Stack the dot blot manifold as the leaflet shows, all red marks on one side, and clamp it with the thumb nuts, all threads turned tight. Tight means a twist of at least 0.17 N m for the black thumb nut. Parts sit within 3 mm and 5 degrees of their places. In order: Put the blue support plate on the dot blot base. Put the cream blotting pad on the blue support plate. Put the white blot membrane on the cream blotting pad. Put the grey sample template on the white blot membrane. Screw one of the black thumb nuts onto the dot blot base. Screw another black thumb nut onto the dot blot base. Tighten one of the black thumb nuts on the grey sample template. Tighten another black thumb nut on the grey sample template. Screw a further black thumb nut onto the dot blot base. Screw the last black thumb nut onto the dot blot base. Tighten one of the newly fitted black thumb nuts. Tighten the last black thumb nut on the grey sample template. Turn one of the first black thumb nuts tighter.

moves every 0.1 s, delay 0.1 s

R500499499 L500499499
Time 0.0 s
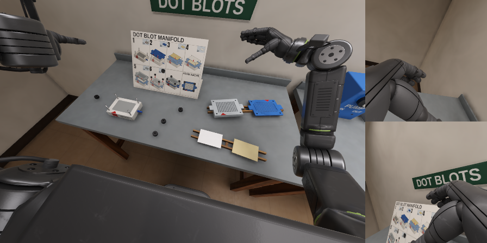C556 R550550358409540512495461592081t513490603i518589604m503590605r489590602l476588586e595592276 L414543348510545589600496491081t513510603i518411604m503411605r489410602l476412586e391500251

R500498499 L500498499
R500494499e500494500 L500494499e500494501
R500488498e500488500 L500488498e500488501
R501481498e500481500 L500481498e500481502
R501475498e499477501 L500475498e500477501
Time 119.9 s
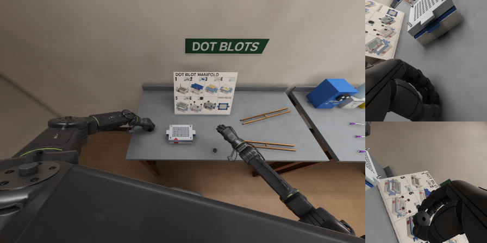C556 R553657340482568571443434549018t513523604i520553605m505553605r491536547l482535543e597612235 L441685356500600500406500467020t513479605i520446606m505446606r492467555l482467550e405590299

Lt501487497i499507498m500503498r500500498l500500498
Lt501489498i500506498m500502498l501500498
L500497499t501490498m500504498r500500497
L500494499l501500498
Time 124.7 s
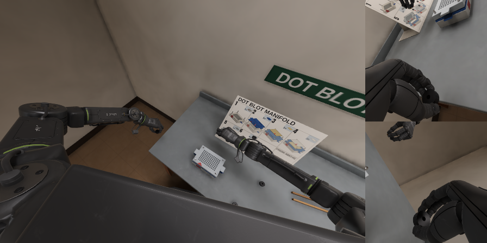C556 R553658332487583554421458545018t513523604i520553605m505553605r491536547l482535543e614592246 L463667341500600500401500487018t513477605i520447606m505446605r491464547l482465543e398575303

R502502470486485489500 L548494465499509500500
R502503469486485490500 L548494465499508499500
R502502469486485490500 L548494464499508499500
R502503469486485491500t500511498i499494499m500495498 L548494464500508499500e525505515
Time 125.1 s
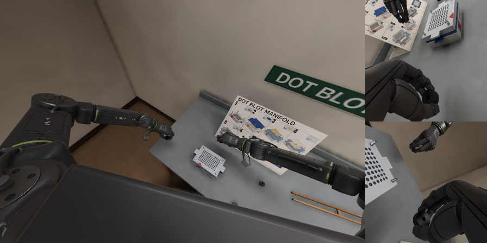C556 R553659322490592539410475536018t513523604i520553605m505553605r491536547l482535543e618575257 L479665329500600500400500497017t513477605i520447605m505446605r491464547l482465543e406573310

R502503469486484491500 L548494463500508500500e523517508
R501503470486484492500 L548494463500508500500e518529499
R501503472486484493500 L547494464500509500500e519537494
R501503475486484494500e482473533 L547495465500509500500e521541491
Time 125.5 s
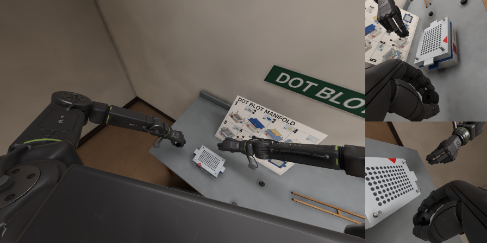C556 R554661311494597523403489522018t512523605i520553606m505553605r491536547l482535543e615562269 L496664317500600500400500507017t513477605i520447605m505446605r491464547l482465543e413581311

R500503477486484494500e484483526 L546496466500509500500e524541489
R501504482487485495500e486492520 L541497470500509499500e525535491
R500504487488488495500e487497517 L534499474500509499500
R500506492491491497500 L524502482501507499500
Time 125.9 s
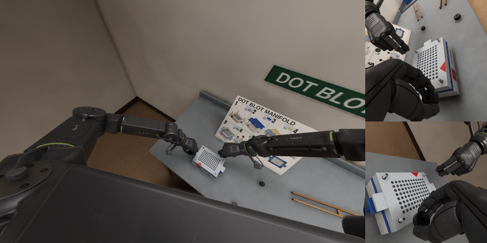C556 R555662303498600507400497505018t512523605i520553606m505553605r491536547l482535543e611557276 L511662307500600500402500518017t513477605i520447605m505446605r491464547l482465543e421593308

R499506495494494498500 L515504488501505500500
Rt502511497i499494498 L507504493500503500500
hold
hold
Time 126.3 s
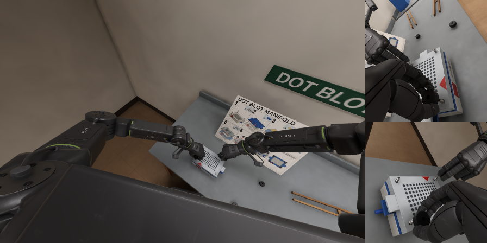C556 R555664301500600500400500499018t513523605i520553606m505553605r491536547l482535543e609558278 L517663303499600500403499524017t513477605i520447605m505446605r491464547l482465543e425595308

hold
hold
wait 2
R498500500
hold
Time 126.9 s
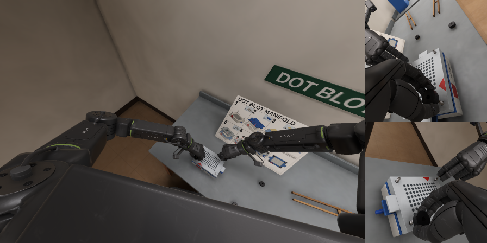C556 R555664302500600500400500499018t513523605i520553605m505553605r491536547l482535543e608558278 L517664303500600500403500524017t513477605i520447605m505446605r491464547l482465543e425595308

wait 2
R500499499
hold
R500500499 L499500499
R499502498e501505498 L499502499
R499504497e502508496 L499504499
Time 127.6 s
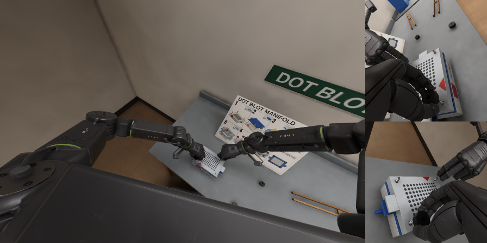C556 R555664302500600500400500499018t513523605i520553605m505553605r491536547l482535543e608559278 L517664303500600500403500524017t513477605i520447605m505446605r491464547l482465543e425595308

R499505498e502509496 L499505498
R499505499e501509497 L499505498
R499505499e501508497 L499506499
R499505499e501508497 L499505500
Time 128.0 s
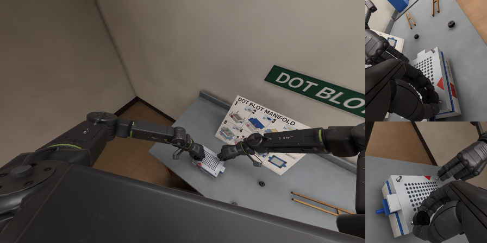C556 R554666301500600500400500499018t513523605i520553605m505553605r491536547l482535543e609561277 L516666302500600500403500524017t513477605i520447605m505446605r491464547l482465543e425596308

R499505499e500508498 L500506499
R499499499e499501501 L499499499
hold
hold
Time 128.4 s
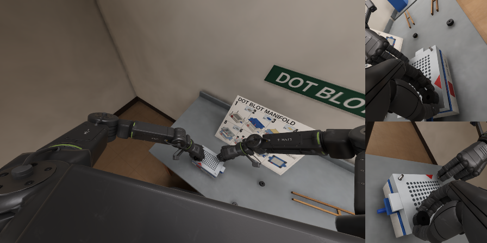C556 R554667301500600500400500499018t513523605i520553605m505552605r491536547l482535543e609562277 L516667302500600500403500524018t513477605i520447605m505446605r491464547l482465543e426596308

hold
R500499499 L500499499
hold
hold
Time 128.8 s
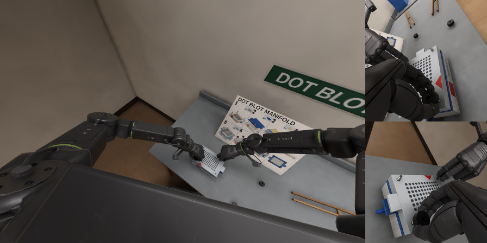C556 R554666301500600500400500499018t513523605i520553605m505552605r491536547l482535543e609562277 L516666302500600500403500524018t513477605i520447605m505446605r491464547l482465543e425596308

R500499498
L500499498
R499500498 L500500498
R499502499e502506496 L500502498
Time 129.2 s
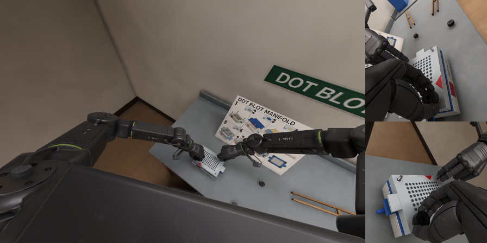C556 R554666301500600500400500499018t513523605i520553605m505552605r491536547l482535543e609562276 L517666302500600500403500524018t513477605i520447605m505446605r491464547l482465543e426596308

R499503499 L499503499
R500504499 L499504499
R500499499 L500499499
L500498499
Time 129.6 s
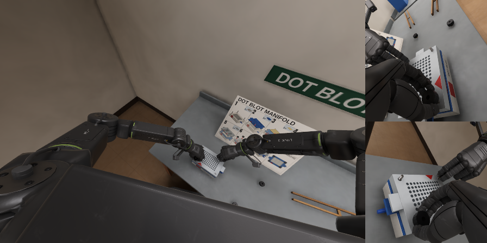C556 R554667301500600500400500498018t513523605i520553605m505552605r491536547l482535543e610564275 L517667302500600500403500524018t512477605i520447605m505446605r491464547l482465543e426596308

hold
hold
hold
hold
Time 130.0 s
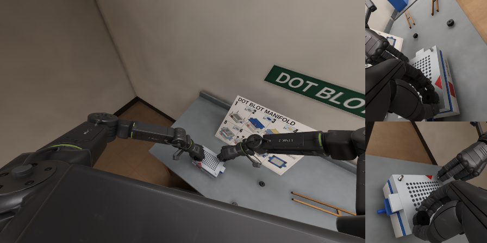C556 R554667301500600500400500499018t513523605i520553605m505552605r491536547l482535543e610563275 L517667302500600500403500524018t512477605i520447605m505446605r491464547l482465543e426596308

hold
R499501499m499496498 L499501499
R499503499 L499503499
R499504499 L499504499
R500504499 L500505499
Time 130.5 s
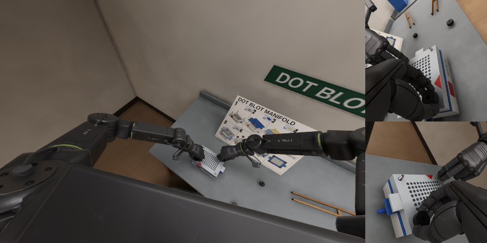C556 R554668301500600500400500499017t513523605i520553605m505552604r491536547l482535543e610564275 L516668302500600500403500524018t512477605i520447605m505446605r491464547l482465543e426596307

R500503499e501506497
hold
hold
hold
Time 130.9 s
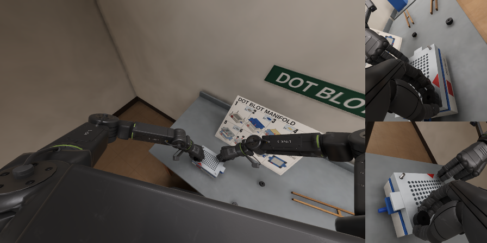C556 R554669301500600500400500499017t513523604i520554605m505553604r491536547l482535543e610565275 L517669302500600500403500524018t513477605i520447605m505446605r491464547l482465543e426597307

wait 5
Rt501511497i499493498m500497499
R500499499501503500500e503503495 L500498499501502500500
R500499499501516500500e507502490 L499498499501516500500
R500499499500532500500 L499499499501532500500
R500499499500548501500 L500499499500548500500
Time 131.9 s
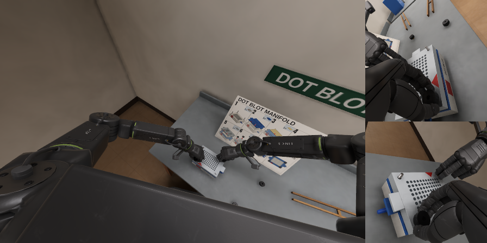C556 R554669301500600500401500514017t512524604i520554605m505553605r491536547l482535543e612566272 L516669302500600501408499539018t513477605i520447605m505446605r491464547l482465543e429594310

R499499499500559501500e506498492 L500498499499559500500
R499499499501564501500e509510483 L500498499499565500500
R499499499500566500500e511528470 L500498499499567500500
R500499498500565499500e510543459 L500498499499566500500
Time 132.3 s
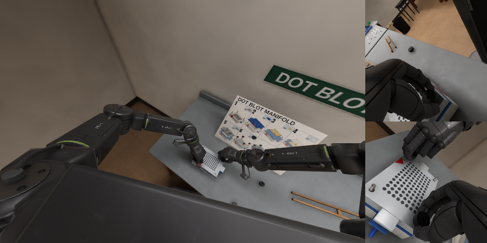C556 R554669301499600501435499576018t511522604i520552605m505552604r491536547l482535543e615568267 L516669302500600501456499590018t513477605i520447605m505447605r491464547l482465543e443592315

R501499498499562499500 L500498499499563500500e561486505
R501499498499554499500e495540478 L500498499500554500500e559477506
R500499498500543500500t503509498i499496499m500498499 L500498500500543500500t500490497i499506498e551473506
R499499498501526500500t501503500i500498500m500499500 L499498500501526501500t500497499i499502499m500501499
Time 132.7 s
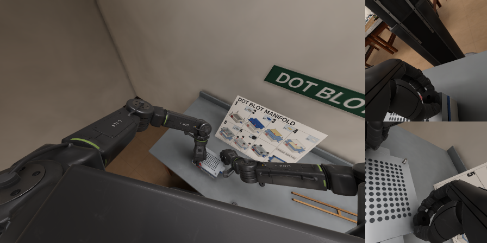C556 R554669301500600499496501600018t512523604i520553605m505553605r491536547l482535543e615581258 L517669302501600500521500598018t514477605i520446605m505447605r491464547l482465543e462586317

R499498499501508500500t499499500i500499500m500500499 L499497500501508501500t500501500i500499500m500499500
R499498500501480500500t499498500i500500499m500501500 L499498499501481501500t499501500m500499500
R499499500500457499500t499497500i499501500m500501500e511474502 L499498499500457500500t499502500i500499500m500498500
R499499499500440499500t500497500i499502500m500502500e512468503 L499499499500441500500t499502500i500498500m500497500
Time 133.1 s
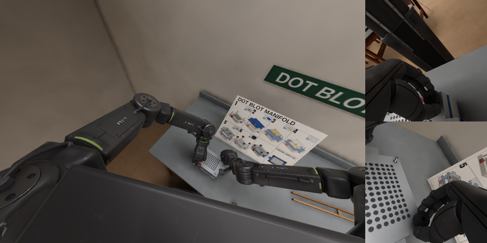C556 R554669301500600500485500599021t511521605i521555605m505554605r491536547l482535543e615580257 L516668302500600501510499599022t514479605i520444606m505445605r491464547l482465543e461584318

R499499499500433500500t500494500i500506500m500506500r500499501l500500501 L498499500500434500500t500506500i500494500m500494500r500501501l500500501
R498499499500430500500t501496500i500506499m500507500r500498503l500499503 L498500500500431500500t499505500r500502503e448493505
R499498500500432501500t502506500i500495500m501498501r500498509l501498507 L498500500500432499500t499495500i500504500m500503500r500502509l501502507
R501498500500442500500t501507500i500495500m501496501 L499499500500442498500
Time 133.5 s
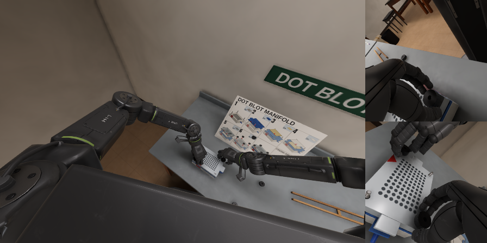C556 R554669301500600501419500559029t512518605i520560605m505560605r491534550l482534546e615568266 L516669303498600501437498577030t513483605i520440606m505440605r492466550l482466545e444582320

R502498500500453500500t501507500r500500505 L499499499500453498500r500500505
R501498499500460500500t500501500i500493500m500494500e480486530 L499498497499462499500t500494500i499502500m500505500l500500502e491488504
R501499500499465500500m500494500 L500498495499467499500t500500499m500505500e471519488
R501499500499475499500i500494500m500494500e488497515 L500499497499476499500m500505500e464535480
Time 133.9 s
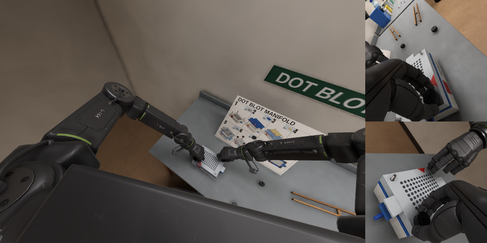C556 R554668301499600501401499512019t514521605i521553606m505554606r491533555l482533550e608562277 L516668302499600500407499537019t511478605i520445606m505447606r492466555l482467550e438578321

R500500500500485499500t499506499i499497499m500498499 L498500499500485499500t502493498i500504499m500501499
R500500499500495499500t500512497i498495497m500497497r500501498l500500499 Lt502488497i500506498m500502498r500500498l500500499e487515490
R501500499500502500500t500517495i498494497m499495496r500500497l500500498 L499500500501502500500t502485497i499508498m500505497l500500498e497504497
R501500499500516500500l501500498 L500500499500516501500t501489498r500500497l501500498e511492506
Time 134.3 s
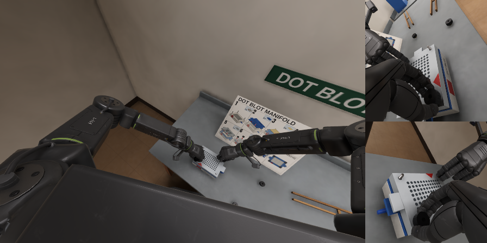C556 R554668301500600500400500500018t514523605i520553606m505553605r491534554l482533549e608562279 L517668302500600500403500525017t511476604i520446606m505447605r492466554l482467549e432586316

R500499499500530500500t500514496r500500498l501500498 L499500500500531501500t502492498i499506498m500504498l501500498
R500499500500546500500t500513497m500494498r500500498l501500498 L499501500500546501500t501492498i499507498r500500498l501500498
R500499500500556500500i499493498r500500498 L499500499500556500500t501490497i499508497m500505498r500500498l500500498
R499499500500562500500 L499499499499563499500i499510497r500500498l500500498
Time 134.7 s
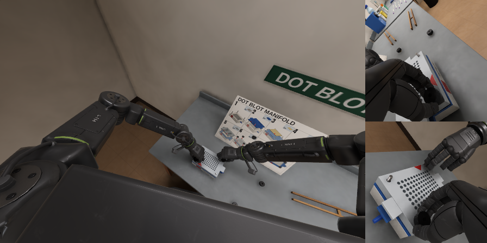C556 R554669301500600500411500545017t513523605i520553605m505554605r492534551l483533547e613565271 L516669303499600501424498565017t513475604i520444606m505447605r492466552l483467547e439583319

R499499500500565500500r500500498l500500498 L499499499499566499500t499490497r500500498l500500498
R500499499500565500500 L498499499499565500500m499506498r500500498
R501499499501562500500 L498499499499563500500r500499498l500499498e556497497
R501499499501554500500t503513496r500501498l500501498 L498499500500555501500
